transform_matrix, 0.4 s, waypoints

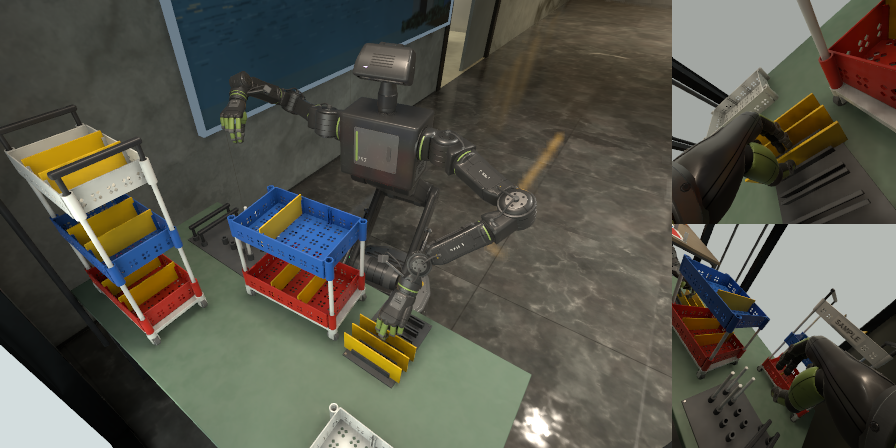R 273 -448 403, 35 17 -92, 83 40 39, 25, tips 15 27 124, 24 67 125, 6 67 125, -10 41 66, -21 40 59. L 527 252 76, 5 -1 -100, -99 14 -5, 16, tips 15 -32 124, 23 -63 125, 7 -63 125, -10 -40 66, -21 -40 59. Base. Camera 1128 451 1002, -66 -39 -64, -50 87 -2
right matrix: -0.431 0.831 0.353 0.273 0.902 0.395 0.171 -0.448 0.002 0.392 -0.920 0.403; gripper: 0.025; thumb: 0.015 0.027 0.124; index: 0.024 0.067 0.125; middle: 0.006 0.067 0.125; ring: -0.010 0.041 0.066; little: -0.021 0.040 0.059
left matrix: -0.144 -0.988 0.050 0.527 -0.990 0.143 -0.012 0.252 0.005 -0.052 -0.999 0.076; gripper: 0.016; thumb: 0.015 -0.032 0.124; index: 0.023 -0.063 0.125; middle: 0.007 -0.063 0.125; ring: -0.010 -0.040 0.066; little: -0.021 -0.040 0.059
base: 0.000 0.000 0.000

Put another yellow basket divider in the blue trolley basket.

right index: 0.024 0.068 0.125; middle: 0.006 0.068 0.125; ring: -0.010 0.041 0.065
left matrix: -0.135 -0.989 0.056 0.526 -0.991 0.136 -0.001 0.252 -0.007 -0.055 -0.998 0.068; gripper: 0.011; thumb: 0.015 -0.036 0.124; index: 0.023 -0.058 0.125; middle: 0.006 -0.058 0.125; little: -0.022 -0.040 0.058
